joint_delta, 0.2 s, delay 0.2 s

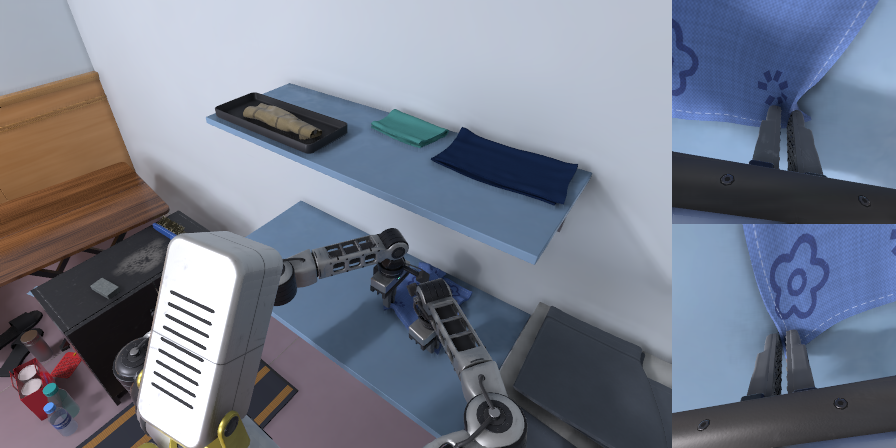R joints 101 24 -103 76 -86 81 -25, 553 -121 18, 15 -4 -99, 96 -22 15, 7. L joints 94 -5 -93 28 94 -91 -59, 603 42 18, 2 0 -100, -100 2 -2, 8. Torso joints 185. Base. Camera -29 -334 873, 58 52 -63, 65 -76 -3

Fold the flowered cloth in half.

R511515507529510514488495 L515597505718490511621497
